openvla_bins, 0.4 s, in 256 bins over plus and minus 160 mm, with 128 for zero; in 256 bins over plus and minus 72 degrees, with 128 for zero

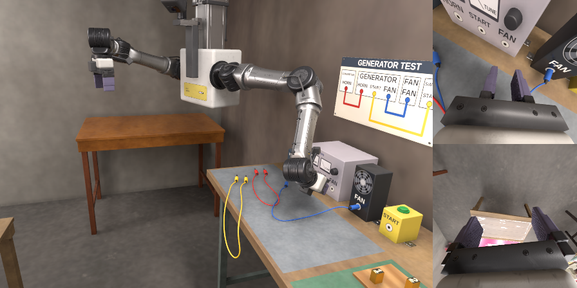R -429 -221 1134, -2 95 31, 61 26 -75, 94. L 359 150 1031, 62 40 68, 64 25 -73, 28. Base. Camera 527, 2 -95 -31

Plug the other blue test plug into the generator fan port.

128 128 128 128 128 128 255 77 118 184 129 89 115 77 128 128 128
